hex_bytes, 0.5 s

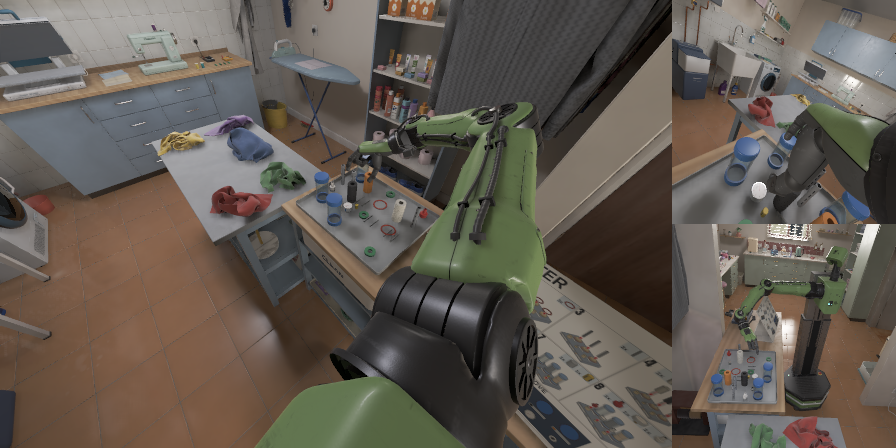R 79 451 631, -31 95 -4, -87 -27 41, 44, tips 15 6 124, 15 87 125, 6 44 74, -10 40 66. Base. Head -49 48. Camera 664, 0 75 66, 100 0 0

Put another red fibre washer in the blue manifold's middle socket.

78974BA858008008008AD800800800800800800800800800800800800800800800800800
